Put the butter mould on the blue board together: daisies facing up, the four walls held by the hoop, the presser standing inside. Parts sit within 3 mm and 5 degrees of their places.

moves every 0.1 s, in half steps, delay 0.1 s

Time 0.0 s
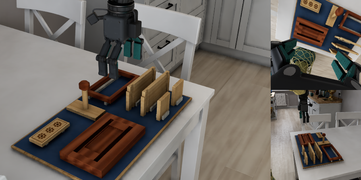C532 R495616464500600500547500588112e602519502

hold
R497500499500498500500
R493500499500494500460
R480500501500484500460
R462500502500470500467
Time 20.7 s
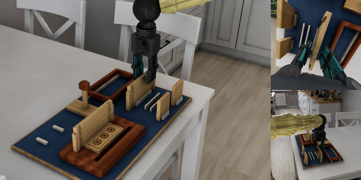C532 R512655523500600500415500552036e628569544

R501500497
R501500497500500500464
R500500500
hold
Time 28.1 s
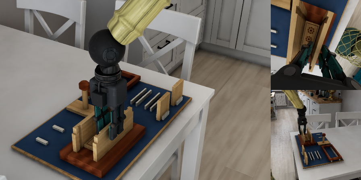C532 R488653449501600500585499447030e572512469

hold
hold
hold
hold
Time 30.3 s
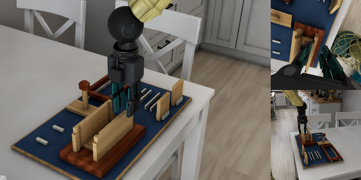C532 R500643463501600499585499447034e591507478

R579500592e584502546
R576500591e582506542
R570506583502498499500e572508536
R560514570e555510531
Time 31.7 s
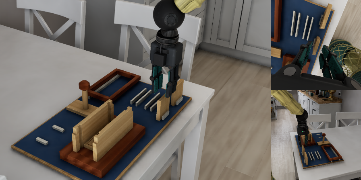C532 R527648494501600501585500448034e616510494

R503512501
R503526501
R501536502
R501538502e476512511
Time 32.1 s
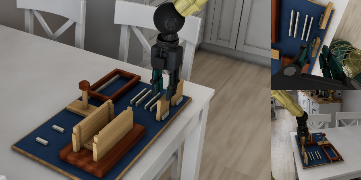C532 R527653494501600501585500448034e613511494

R501532502
R500520500
R499508498
R499502498
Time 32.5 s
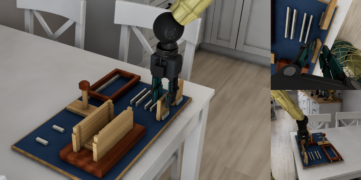C532 R527658495501600500585500448034e610513496

hold
R502500499500500500466
hold
hold
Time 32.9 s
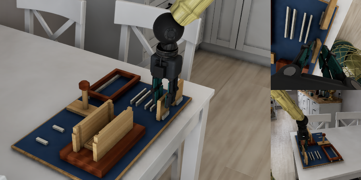C532 R527658495501600501585500448011e609512495

hold
hold
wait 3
R499490498
R499476498
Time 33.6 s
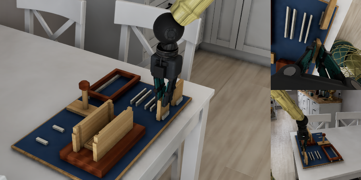C532 R527658495501600501585500448011e610512495

R498444496500498500500e543490495
R494414494500494500500e561486495
R480392479500482500500e557488492
R460392460500468500500e537494496
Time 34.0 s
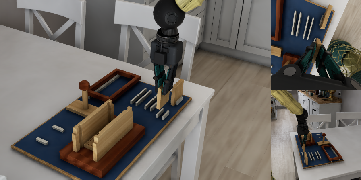C532 R526644494500600501587500451011e618510494

R438418440499448498500e494504506
R423448424499434498500e456514515
R412476416500426500500e426522519
R409492410498422501500e412526518
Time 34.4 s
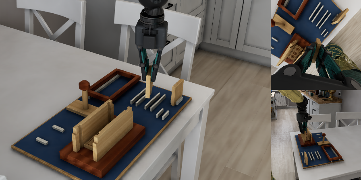C532 R510628478501600501600499497011e613511495

R408500409498422501500e403530514
R408504409498422501500e400534508
R408504409498422501500e397536503
R412502411498424501500e399538498
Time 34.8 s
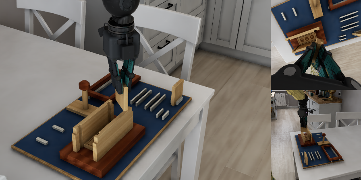C532 R490628458501600501585499552011e592518496

R418504419498430501500e408536493
R432508432498440501500e421534492
R454514452498460501500e443528495
R474518473498478501500
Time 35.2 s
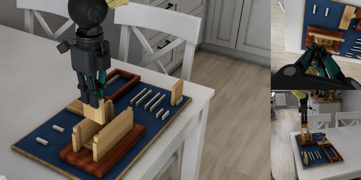C532 R476629444501600501556499583011e575524494

R489514488498490501500
R496508497
hold
hold
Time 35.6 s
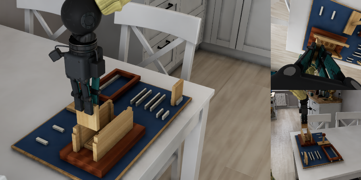C532 R474631443501600500552500585011e573526494

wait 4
R502504499501500502500
R502508499
R500510500
R500508500
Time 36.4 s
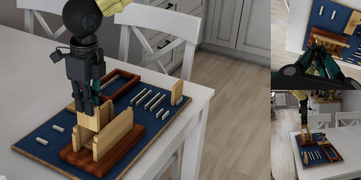C532 R475632443500600500552500585011e573526494

R500508500
R499508498
R499512498
R500516500
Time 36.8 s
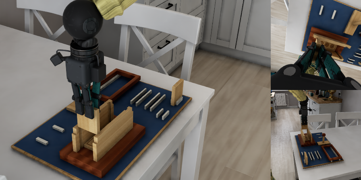C532 R475634443500600500553500585011e572526494

R500524500
R499534498e485510501
R499542498e481514503
R500546500e480514501
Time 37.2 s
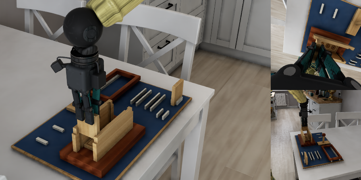C532 R475639443500600500553500585011e570528494

R500544500e482514501
R500540500e484512500
R500530500e486510499
R500520500e491506500
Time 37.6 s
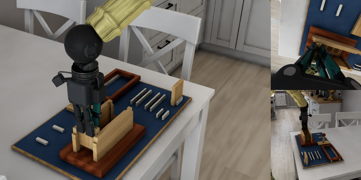C532 R475649443500600500552500585011e566531494

R500512500e493504499
R500508500e496502500
Re498502501
hold
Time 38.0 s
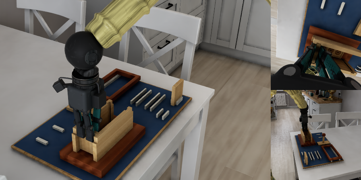C532 R474652443500600500552500585011e564532494

hold
hold
R502502499503500501517
hold
R499502498500500500500
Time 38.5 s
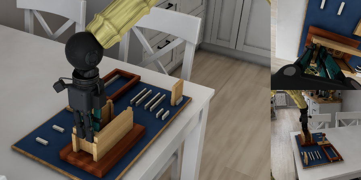C532 R475652443500600501552499585025e564531494

R500500500
hold
hold
hold
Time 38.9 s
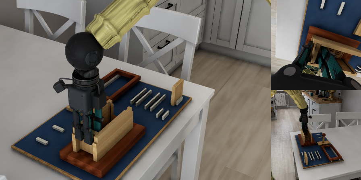C532 R475652443500600501552500585028e564531494

hold
R499488498
R499472498
R502456499e521490505
R504452503e524490507
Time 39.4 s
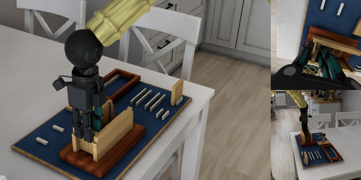C532 R474650443500600501552500585028e565530494

R508466511500506500500
R521486523500516500506
R543498547500530500500
R563500571500542500500e571478526
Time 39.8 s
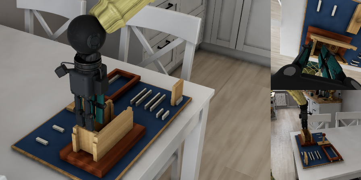C532 R478643446500600501559500580033e574526496

R579498587500554500500e587478531
R585500595499560498500e596474526
R589500598499562498500e598474522
R589500598500562500500e598478518
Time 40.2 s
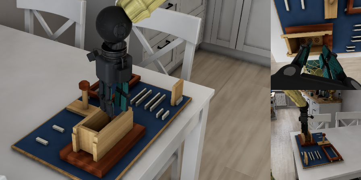C532 R493643463500600500583500555034e589522501

R590500599502562499500e597480512
R590500599501562497500e596482505
R590500599501562497500e594484502
R590500599501562497500e590486499
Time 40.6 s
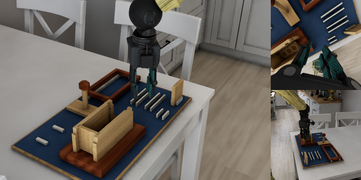C532 R512643485500600500599500512034e611518504

R590500599502560499500e586488495
R585500595502558499500e577488491
R574504583501550497500e557490488
R558512566503540496500e536494490
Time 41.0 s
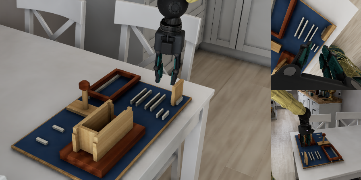C532 R531643506499600500594501467034e631517504

R535520540503526496500
R518524520502514499500
R504518507
hold
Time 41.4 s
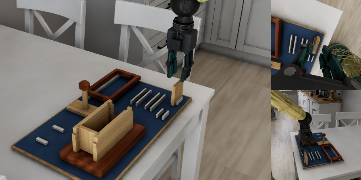C532 R540648516500600500585500447034e635517504

hold
R500498500
hold
hold
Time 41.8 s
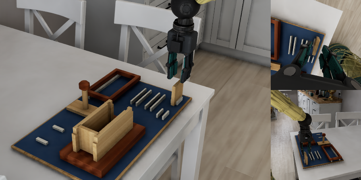C532 R540648516500600500585500447034e635516504

hold
R500504500
R500512500
R500526500
R502536499e479508511
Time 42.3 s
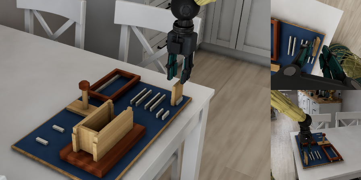C532 R540650516500600500585500447034e634517504

R502538499e477510512
R500532500e478508510
R500520500e485506506
R499508498e493504504
